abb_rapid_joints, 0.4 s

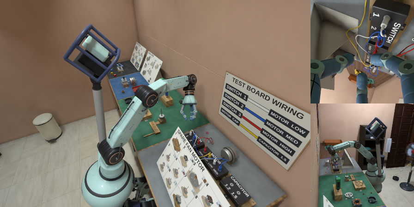R joints -21 30 62 -34 107 36, 481 50 191, -26 -62 -74, 95 -30 -8, 30, tips 0 -23 147, 20 12 147, -20 11 147. Torso joints 157. Base. Camera 101 -639 899, 18 78 -59, 95 -29 -9
MoveAbsJ [-21.2,30.3,62.2,-34.1,106.9,36.1], vmax, fine, tool0;
g_MoveTo 29.8;
Set_thumb [0.0,-23.0,146.6];
Set_index [19.7,11.7,146.7];
Set_middle [-19.9,11.1,146.5];
Set_torso [156.6];
Set_base [0.0,0.0,0.0];

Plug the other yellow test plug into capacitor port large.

MoveAbsJ [-26.7,30.8,65.2,-34.0,105.7,15.1], vmax, fine, tool0;
g_MoveTo 29.7;
Set_thumb [0.0,-23.1,146.6];
Set_index [19.3,11.2,146.8];
Set_middle [-19.4,11.0,146.6];
Set_base [0.1,0.0,0.0];
